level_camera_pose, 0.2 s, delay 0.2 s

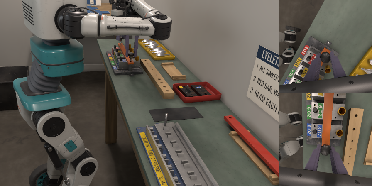R -15 461 1362, 0 100 0, 99 0 15, 29. L -85 462 1659, 0 100 0, 59 0 81, 29. Base. Camera 566, 3 44 90, 100 -6 0
R496615591500600500599500515029 L479616665500600500559500581029 B500500500

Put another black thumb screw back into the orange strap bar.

R497618591499600500599501515000 L478618665501600500559500581000
